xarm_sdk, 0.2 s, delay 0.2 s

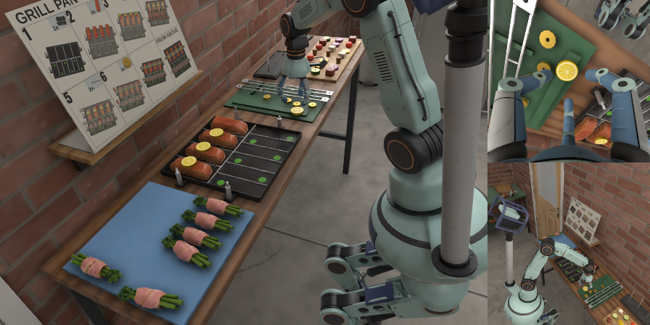R 309 -321 75, 0 0 -100, 24 97 0, 59, tips 0 -38 147, 33 19 147, -33 19 146. Base. Camera 132 789 692, 27 -74 -62, -96 -26 -10
arm.set_servo_cartesian([309.3, -320.6, 74.9, 179.8, 0.0, 166.3])
arm.set_gripper_position(356)
arm.move_thumb(0.0, -37.7, 146.7)
arm.move_index(32.5, 18.8, 146.8)
arm.move_middle(-32.8, 19.0, 146.4)
base.move(0.0, 0.0, 0.0)

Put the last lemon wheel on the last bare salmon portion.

arm.set_servo_cartesian([309.2, -321.3, 35.5, 179.8, 0.0, 166.3])
arm.set_gripper_position(357)
arm.move_thumb(0.0, -37.8, 146.7)
arm.move_index(32.7, 18.9, 146.8)
arm.move_middle(-32.9, 19.0, 146.4)
base.move(0.0, 0.1, 0.0)
